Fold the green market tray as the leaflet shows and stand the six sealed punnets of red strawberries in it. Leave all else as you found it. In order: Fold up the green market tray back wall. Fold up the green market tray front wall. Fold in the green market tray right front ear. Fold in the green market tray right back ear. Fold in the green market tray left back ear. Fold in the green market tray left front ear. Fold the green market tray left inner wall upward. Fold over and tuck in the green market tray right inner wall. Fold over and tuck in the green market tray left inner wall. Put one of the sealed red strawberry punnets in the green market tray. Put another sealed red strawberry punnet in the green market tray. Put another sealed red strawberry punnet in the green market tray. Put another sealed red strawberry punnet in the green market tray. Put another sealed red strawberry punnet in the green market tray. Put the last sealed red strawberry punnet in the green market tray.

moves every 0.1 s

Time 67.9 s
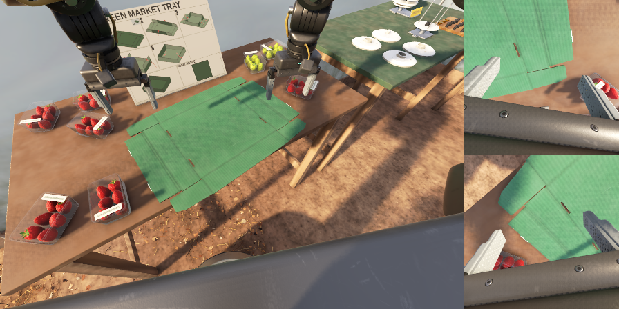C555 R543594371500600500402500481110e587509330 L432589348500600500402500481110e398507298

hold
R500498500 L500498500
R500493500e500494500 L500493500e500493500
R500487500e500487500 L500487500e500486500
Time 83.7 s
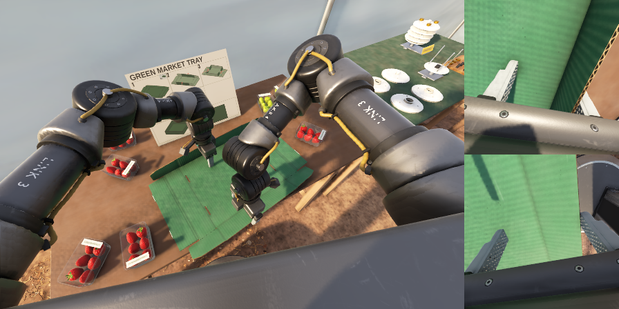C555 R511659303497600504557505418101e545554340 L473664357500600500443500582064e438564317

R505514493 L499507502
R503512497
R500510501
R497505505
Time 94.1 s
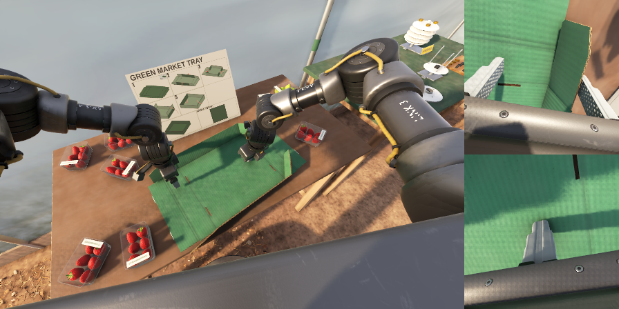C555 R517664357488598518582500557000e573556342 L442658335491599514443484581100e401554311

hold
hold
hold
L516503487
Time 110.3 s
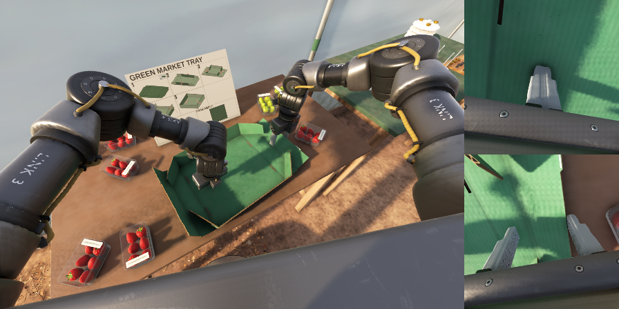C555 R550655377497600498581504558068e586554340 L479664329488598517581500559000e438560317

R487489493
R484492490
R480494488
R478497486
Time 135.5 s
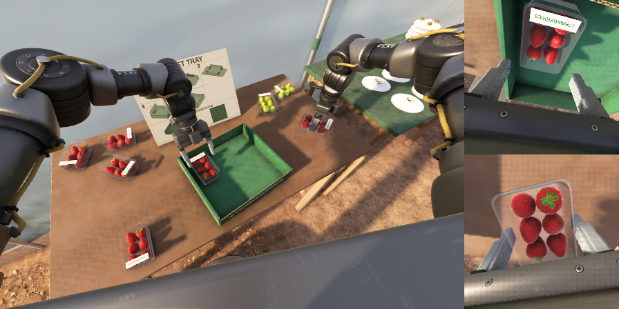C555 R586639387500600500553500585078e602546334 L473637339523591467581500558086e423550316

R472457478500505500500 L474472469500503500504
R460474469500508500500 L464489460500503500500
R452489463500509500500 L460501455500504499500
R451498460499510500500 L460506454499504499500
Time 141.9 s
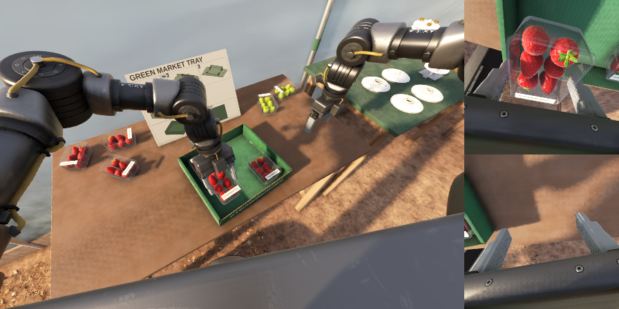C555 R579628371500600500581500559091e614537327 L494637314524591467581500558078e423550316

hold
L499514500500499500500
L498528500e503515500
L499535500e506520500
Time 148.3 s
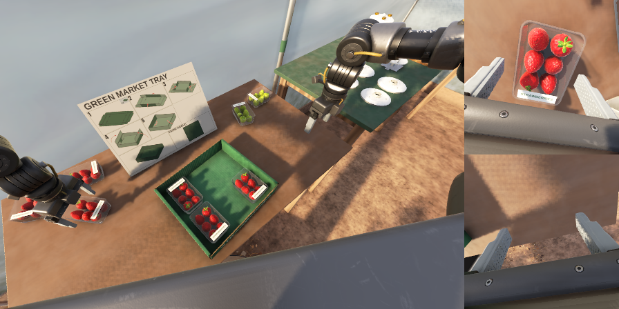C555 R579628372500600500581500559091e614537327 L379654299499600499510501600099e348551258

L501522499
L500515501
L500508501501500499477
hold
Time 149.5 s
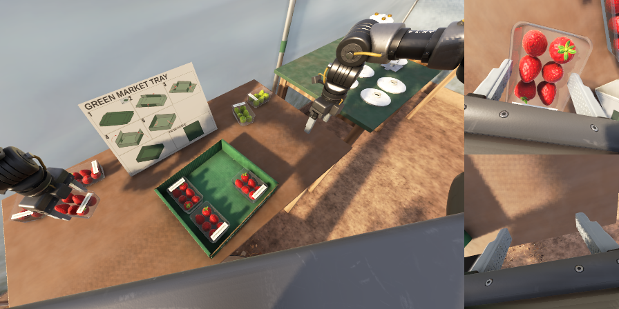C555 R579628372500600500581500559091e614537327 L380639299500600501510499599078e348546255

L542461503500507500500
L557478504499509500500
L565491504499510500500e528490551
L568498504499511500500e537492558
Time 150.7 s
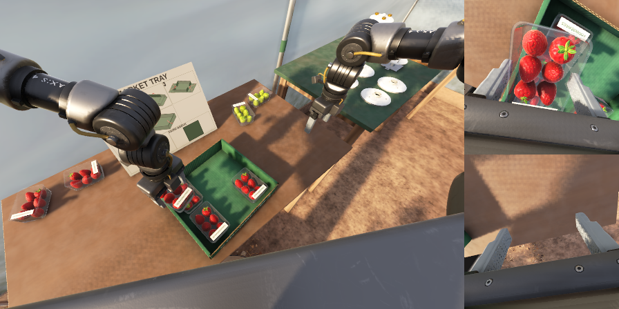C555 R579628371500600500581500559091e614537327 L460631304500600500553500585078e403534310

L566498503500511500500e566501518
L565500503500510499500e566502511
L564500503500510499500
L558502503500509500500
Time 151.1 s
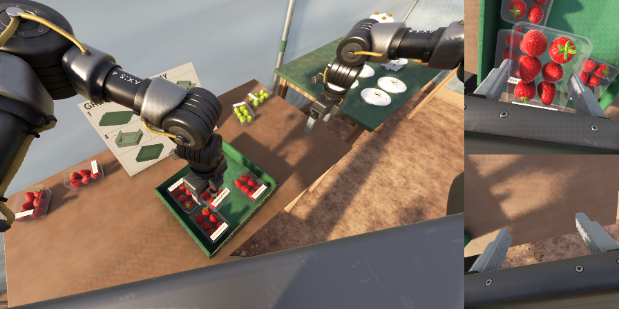C555 R579628371500600500581500559091e614537327 L487631306499600500565500576078e431534316

L549507502500508500500
L532516502500506499500
L516523502
L504517501
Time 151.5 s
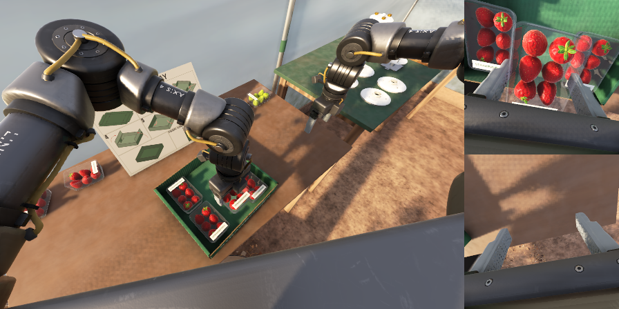C555 R579628372500600500581500559091e613537327 L500638307500600499570501571078e446540316

hold
hold
hold
L500514499501500500500
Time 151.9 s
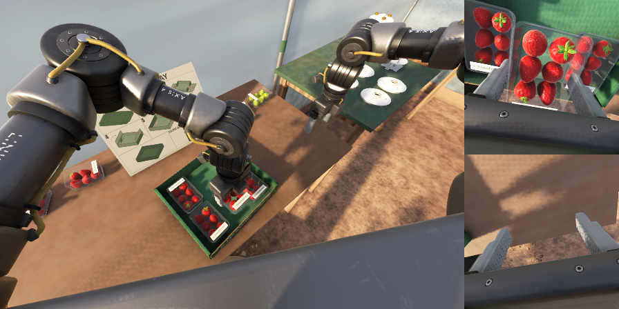C555 R579628372500600500581500559091e614537327 L500639307500600500570500571078e446541317

L499528500
L499535500e506524500
L499533501
L499528500
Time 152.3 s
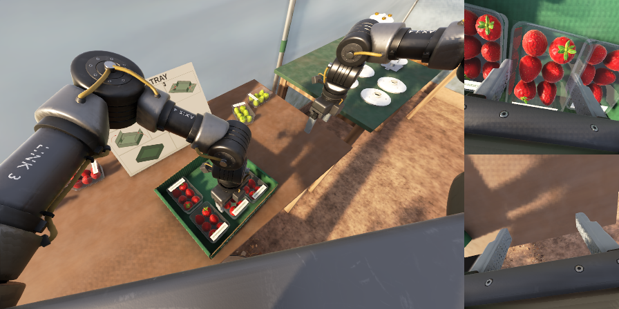C555 R579628371500600500581500559091e614537327 L499653307500600500570500571078e448551316

L500522499
L500514499500501500500
L500508500500501500505e500512499
Le497507500
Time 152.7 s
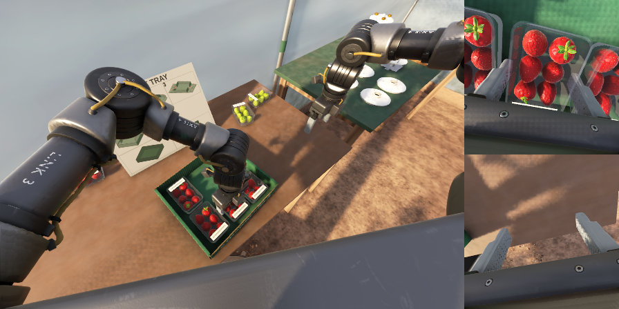C555 R579628372500600500581500559091e614537327 L499659307500600500571500571078e448558316

hold
hold
L500496500
L500482500
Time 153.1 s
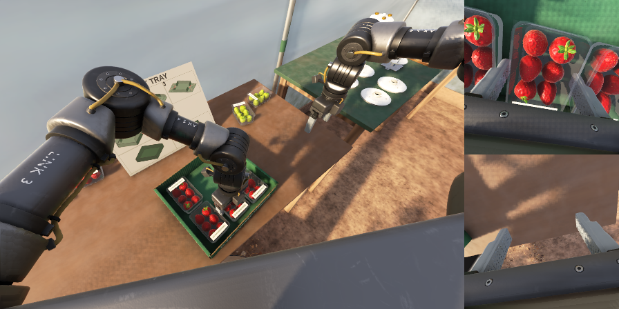C555 R579628372500600500581500559091e614537327 L499657307500600500571500571083e448557316

L499465500
L497450500
L491446499
L471459500500502500500
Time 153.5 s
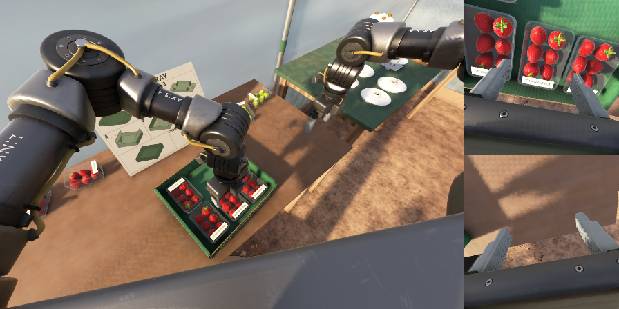C555 R579628372500600500581500559091e614537327 L497637307500600501571499571083e444544317

L449478501500504500503
L435492502500505500500e437487497
L431499502499505500500e435492492
L432502501499506500500
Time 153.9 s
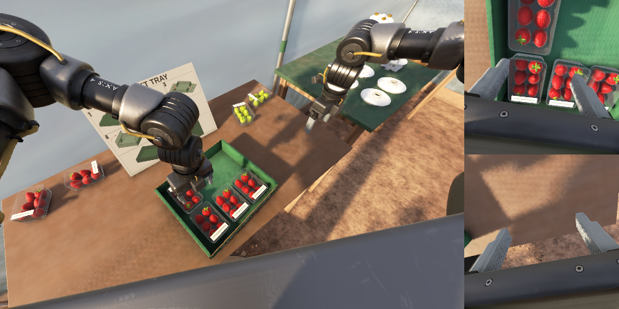C555 R579628372500600500581500559091e614537327 L471634307500600500576499565086e421537315

L434503501500506501500
L433502501500505501500
L433502501500505500503
L433503501500505500500e438499466
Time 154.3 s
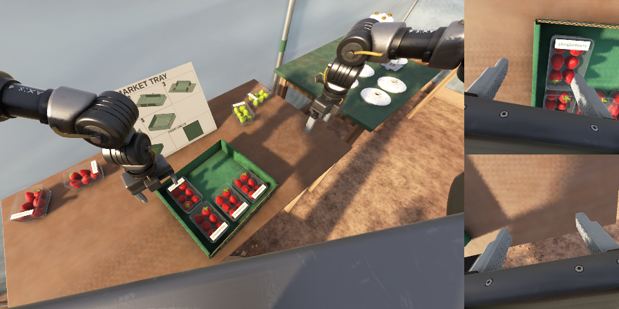C555 R579628372500600500581500559091e614537327 L442635308501600501581499559089e391538305

L433503502500505501500e443498463
L433502502500505501500e445499458
L434502502500505500500e451501455
L433502501500506500500
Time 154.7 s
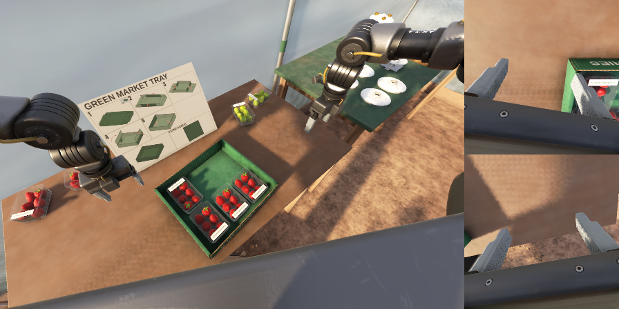C555 R579628372500600500581500559091e614537327 L414636309501600500585499553089e368538287

L433502502500506501504
L433502502500505501500
L434502501500505500505
L433502501500506500500e479501463
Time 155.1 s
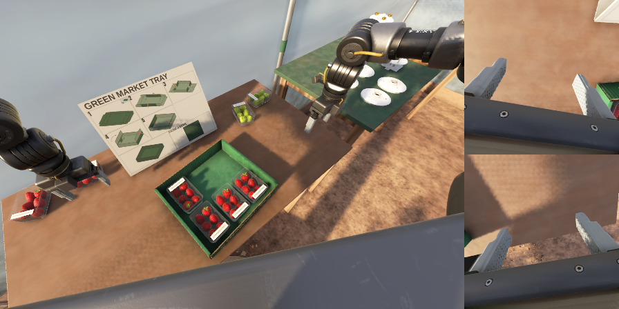C555 R579628372500600500581500559091e614537327 L386637309501600500589499546094e354540268

L433502502500506501500e484502469
L434502503501506501500e487509473
L434502502500505501500
L435502502500505501500
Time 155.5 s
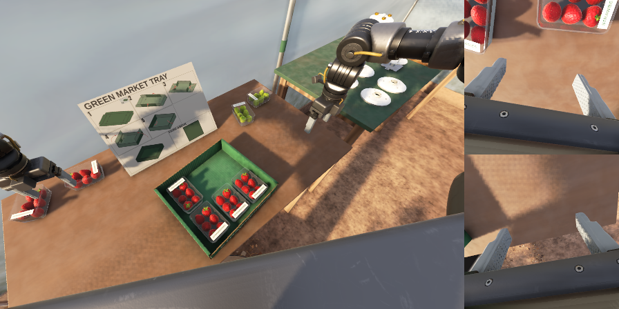C555 R579628372500600500581500559091e614537327 L358638309500600500592500539094e348542256

L437502501500505501503
L441502502500505501500
L448501502501505501504
L454501502501504501500
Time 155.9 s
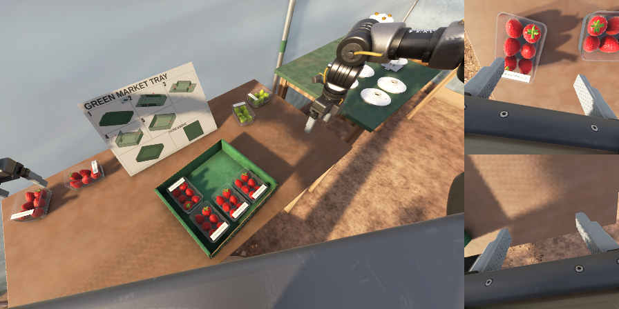C555 R579628372500600500581500559091e614537327 L334639309500600501595499533098e348544255

L461501502500503501500
L476500502
L492500501500501500500
hold
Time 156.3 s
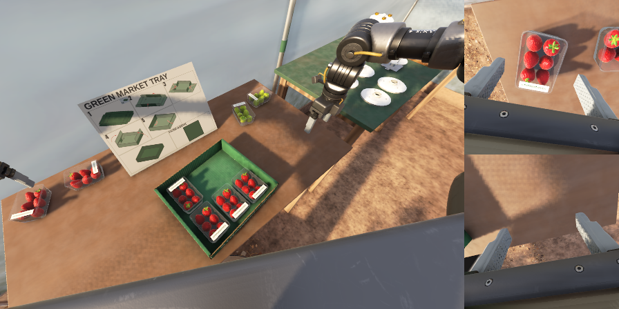C555 R579628371500600500581500559091e614537327 L326639310500600501595499530098e349545258

hold
hold
hold
L501514493e497510494
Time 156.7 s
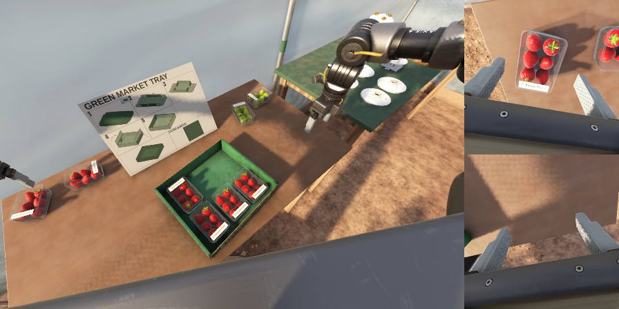C555 R579628372500600500581500559091e614537327 L326640310500600501595500530098e349545258

L502528487499500501500e495521491
L501535486
L501534492
L501528497
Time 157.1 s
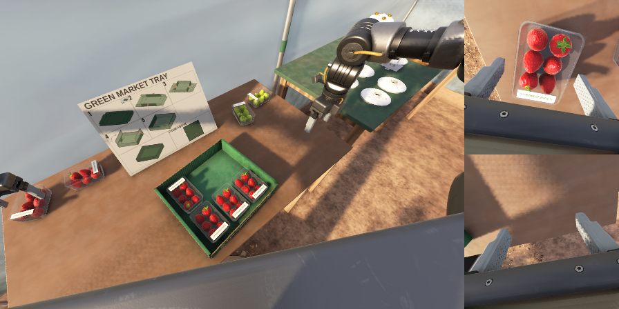C555 R579628372500600500581500559091e614537327 L327654305499600500595501530098e348553256

L501523499
L500514500
L500507500500499500478
L500502500
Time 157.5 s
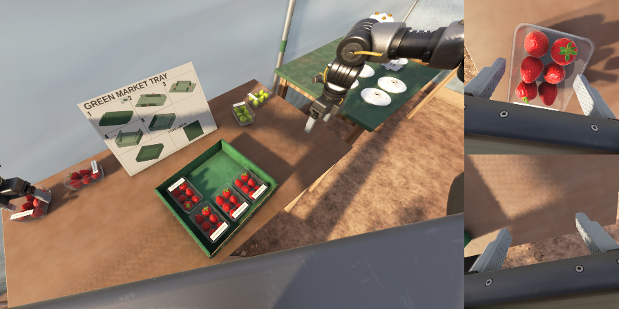C555 R579628372500600500581500559091e614537327 L326659305499600499595501531088e349557257

hold
hold
L500497500
L500484500
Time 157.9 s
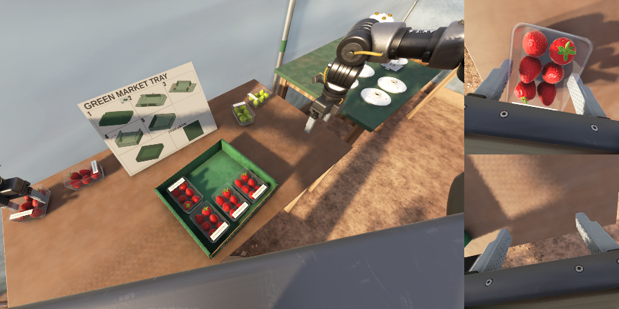C555 R579628371500600500581500559091e614537327 L326658305499600499595501531078e349557257

L501468500
L502452501
L506445500
L524450504500498500500
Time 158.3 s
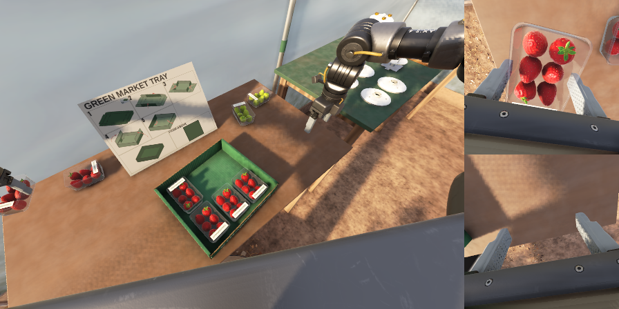C555 R579628372500600500581500559091e614537327 L328638305499600500595501532078e347548253

L543462507500496500500
L557478510500495500500e501489501
L564492511499494499500e504493511
L568499511500494499500e507491518
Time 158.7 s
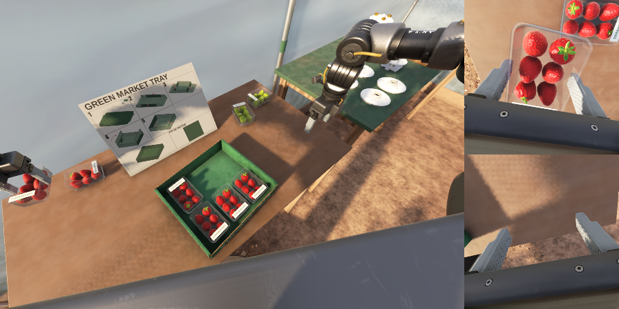C555 R579628372500600500581500559091e614537327 L352631310499600500592501539078e347543252

L568501511500494500500e510490524
L569500511500494500500
L569500511499494499500
L568500511500494499500
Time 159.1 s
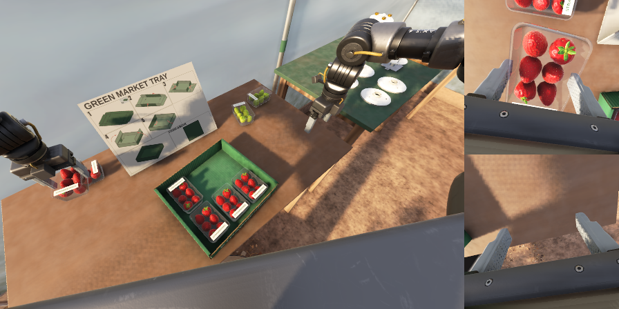C555 R579628372500600500581500559091e614537327 L380631315499600500588501547078e352540264

L569501511500494499500e525496542
L569501510500494499500e531489545
L567500511500494499500e537490546
L567499511500494499500e539496544
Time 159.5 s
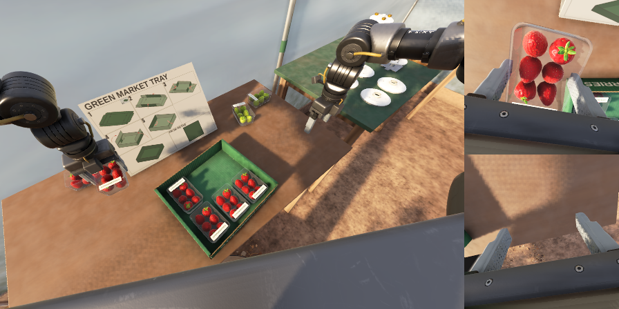C555 R579628372500600500581500559091e614537327 L408631319499600500584501554078e364537282

L567499510500494499500e544500543
L567499511500494500500e548499542
L567500511500493500500e550501539
L567500511500493499500e554503535
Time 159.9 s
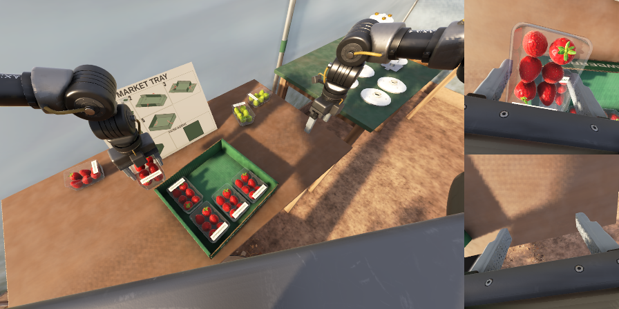C555 R579628372500600500581500559091e614537327 L436631324499600500578501562078e384537300

L567500510500494499500e558496531
L565499510500494500500e560490526
L563499510500494500500e560496522
L557502509500495500500e552503516
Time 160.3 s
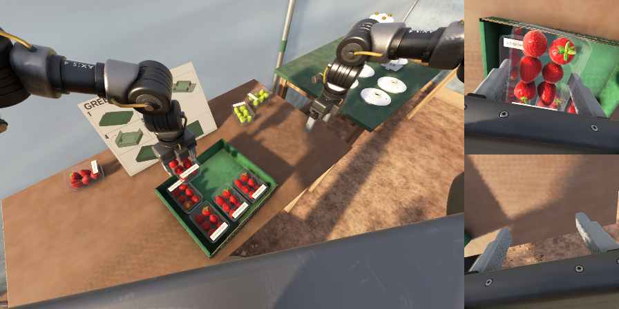C555 R579628372500600500581500559091e614537327 L463631329499600499573501569078e409536312

L549507508501496499500
L532517505
L517522503500499500500
L505517500500499500500
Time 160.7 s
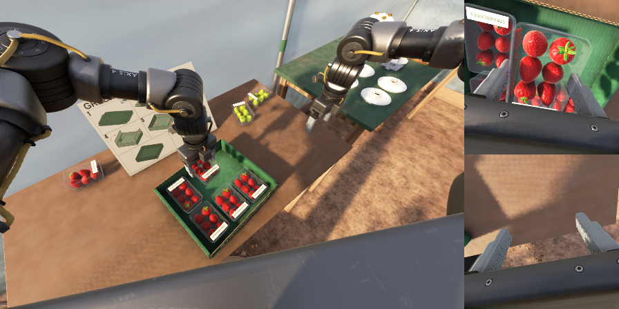C555 R579627372500600500581500559091e614537327 L476638331499600499570501571078e423541316

L501507500
L499500500
hold
hold
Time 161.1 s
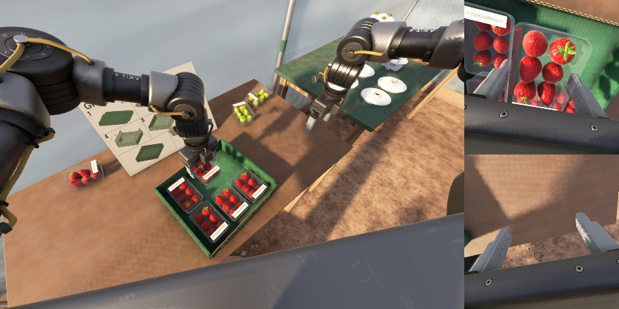C555 R579627372500600500581500559091e614537327 L476639331499600500570501571078e424542316

hold
L499513499
L499527498500500499500
L500534498
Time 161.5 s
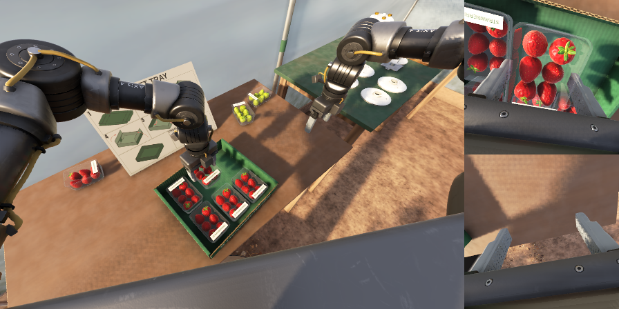C555 R579627372500600500581500559091e614537327 L476646330500600500570500571078e424547316

L500532500
L500527500
L500521500
L500513500
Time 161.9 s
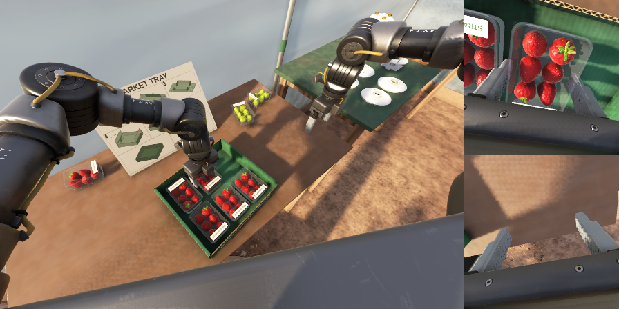C555 R579628372500600500581500559091e614537327 L476657331500600500570500571078e425556316

L500508499500500500505e503502500
Le502498500
hold
hold
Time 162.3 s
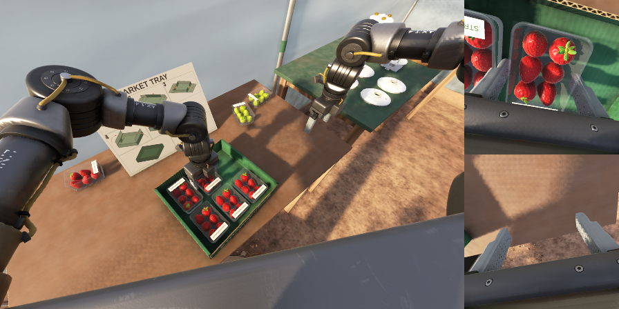C555 R579628372500600500581500559091e614537327 L476659330500600500570500571083e426557317

L500497500
L500483500
L499467500
L498454499
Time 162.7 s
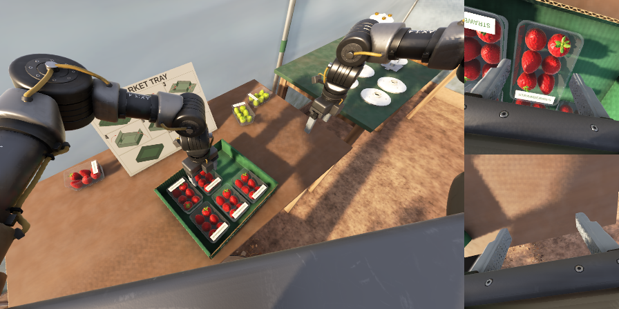C555 R579628371500600500581500559091e614537327 L475650330500600500570500571083e425552316

L494448499500498500500
L476458496500492500500
L457474493500486500503
L442490492499482500500e448490485
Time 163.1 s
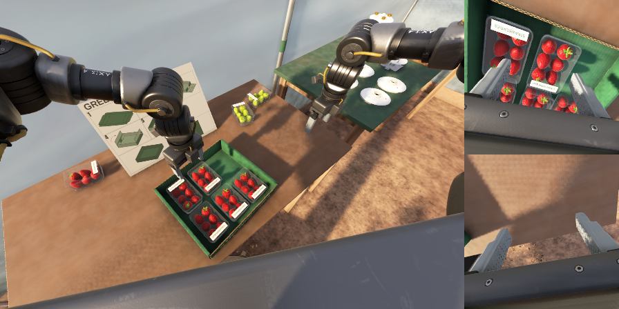C555 R579628372500600500581500559091e613537327 L463634329500600501559499580083e412540314

L438499491499481500505
L437503490500480500500
L438503490500480500500
L438504491500480500500
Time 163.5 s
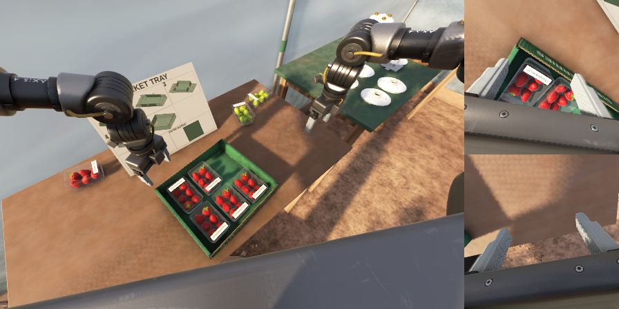C555 R579628372500600500581500559091e614537327 L437635325501600500534499594088e389540304

L438504492499480501503e453501469
L437504495499480501500e457499467
L437503499500480500500e461501466
L438503503500480500500e467503468
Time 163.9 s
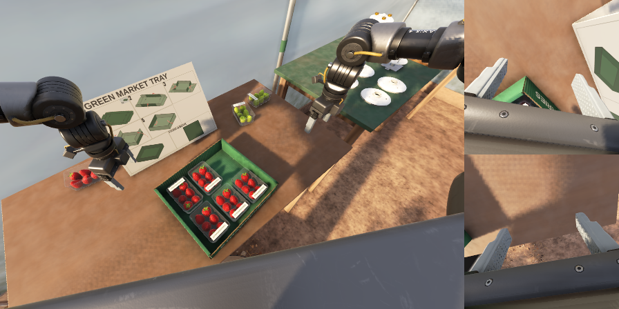C555 R579628372500600500581500559091e614537327 L411637323501600500505500600091e370541290

L439503507500480500503e474503472
L439504509500480501500
L439503511500481501500
L440503511500481500500
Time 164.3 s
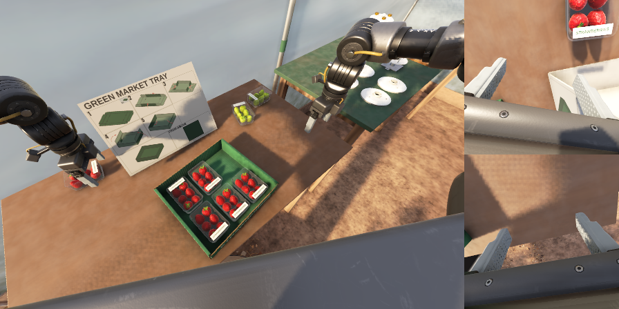C555 R579628372500600500581500559091e614537327 L385638327500600500476501597094e361542279

L442503510500481500503
L447502509500483501500
L454502509501485501500e498500497
L462502508501488501500e500502500
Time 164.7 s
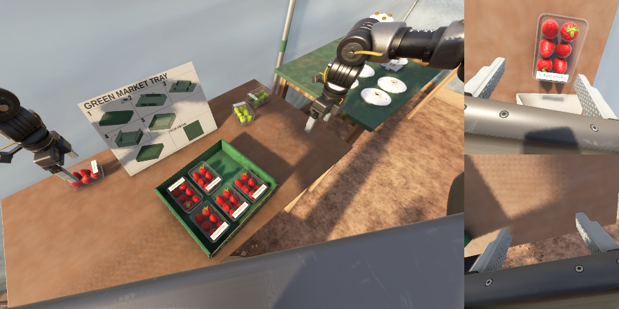C555 R579627372500600500581500559091e614537327 L363639330501600500454500589097e358544275

L470501506500490501500e501502502
L483500503
L494500502500498500500
hold
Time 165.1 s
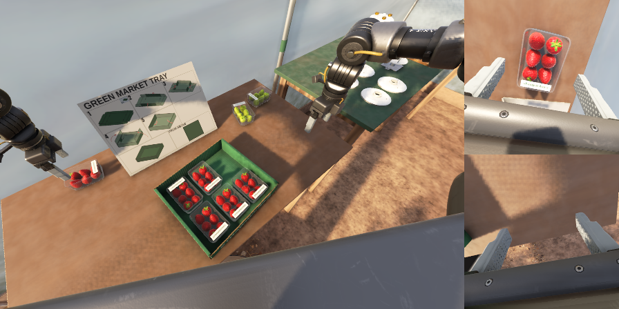C555 R579627372500600500581500559091e614537327 L357639332501600500447501585097e358544276

L501500500
L501502500
L504513502
L508526505501500501500
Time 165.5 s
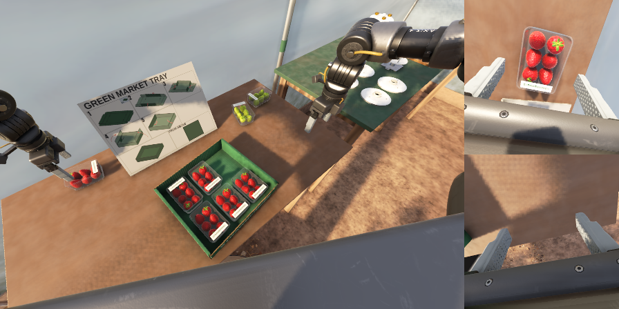C555 R579627372500600500581500559091e614537327 L358643332500600500448500585097e359546277

L508533505
L505533503
L502527501
L500521499
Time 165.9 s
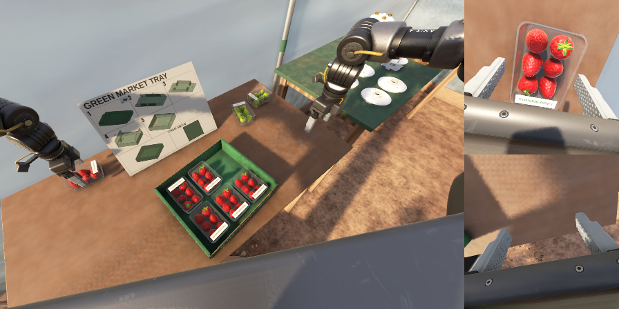C555 R579628371500600500581500559091e614537327 L360656333500600500447500585097e361554280

L500513499
L500507500500500500479
L500503500
L500501500
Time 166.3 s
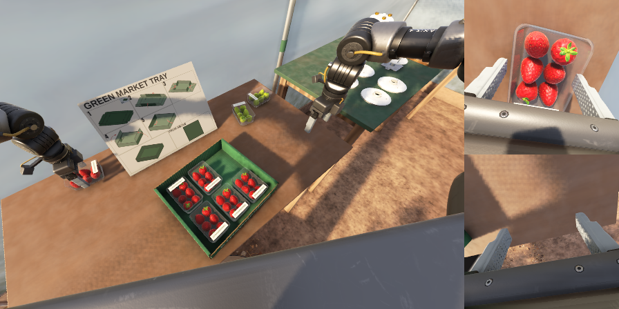C555 R579628372500600500581500559091e614537327 L360659333500600500447500585084e362557281

hold
hold
hold
L500497500
L500485500
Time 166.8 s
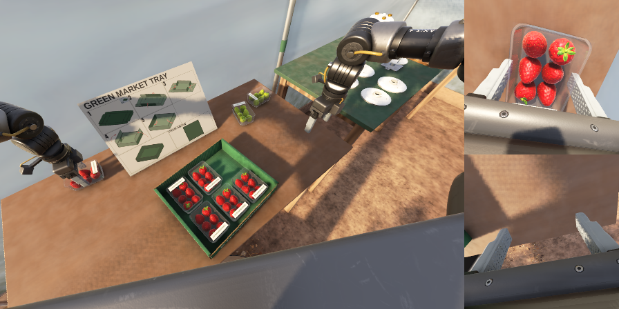C555 R579627372500600500581500559091e614537327 L360658333500600500448500585078e362556281

L501470500
L501456499e493471493
L504448497
L517450493500504500500
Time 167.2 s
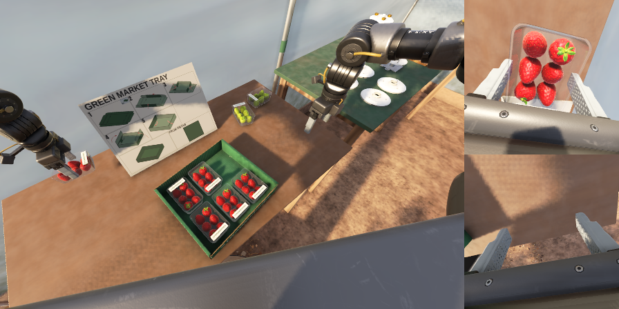C555 R579628372500600500581500559091e614537327 L361640333500600501448499585078e359547277

L533459487500509500500
L547474482499513500500
L555490479499515500500
L559499477499516500500e504495505
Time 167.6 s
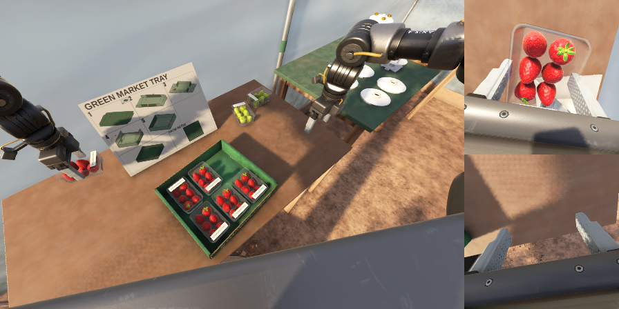C555 R579628372500600500581500559091e614537327 L381631325499600501465499594078e357540274

L560500479500517500500e509496512
L562500485500517500500e516496521
L563500492499518499500e523497529
L563501502499518499500e533498537
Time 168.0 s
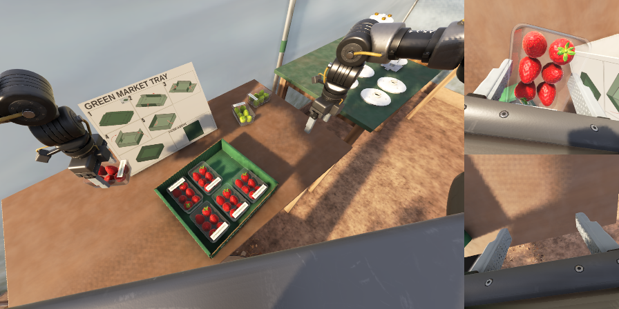C555 R579628372500600500581500559091e614537327 L407631320499600501490499600078e364538282

L563500512499518499500e540499541
L562500517499518500500e545498541
L560500518500518500500e549499538
L560500518500518500500e549500534
